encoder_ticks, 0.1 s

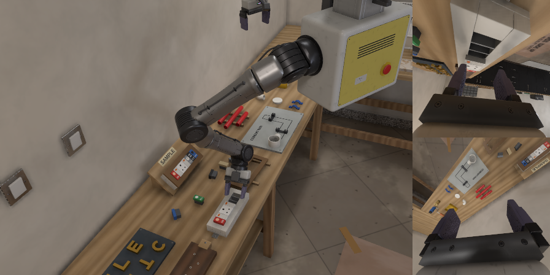R joints 105 8 -85 94 106 -96 88, 444 68 630, 0 0 -100, 0 100 0, 94. L joints 40 54 -115 105 47 -80 -153, 144 392 84, -39 48 -79, -77 -64 -2, 56. Torso joints 600. Base. Camera -789 943 1208, 72 -35 -60, -49 -86 -9
3248,2136,1082,3117,3252,957,3047,94,2503,2667,736,3246,2584,1140,305,56,600,0,0,2048

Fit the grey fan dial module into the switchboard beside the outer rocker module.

3248,2136,1082,3117,3252,957,3047,94,2530,2642,791,3219,2663,1142,321,56,601,0,0,2048
